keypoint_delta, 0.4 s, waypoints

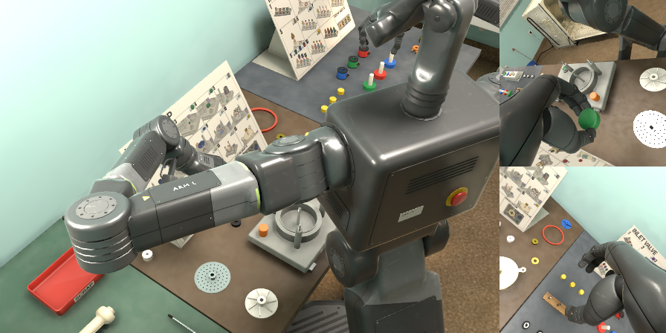R 346 786 1188, 0 100 -1, -90 0 44, 62, tips 15 8 124, 24 85 125, 6 85 125, -9 40 66, -21 39 59. L -71 913 761, 1 100 -1, -99 1 -13, 25, tips 15 -25 124, 24 -66 126, 6 -64 125, -10 -42 56, -22 -42 51. Base. Camera 1927, 0 72 69, 100 -1 0

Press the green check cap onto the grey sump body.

R500500501496501502504501498t500500500i500500500m500500500r500500500l500500500 L641495560517501508487500488t504472491i498514495m500511495r499500501l501501501 B500500500
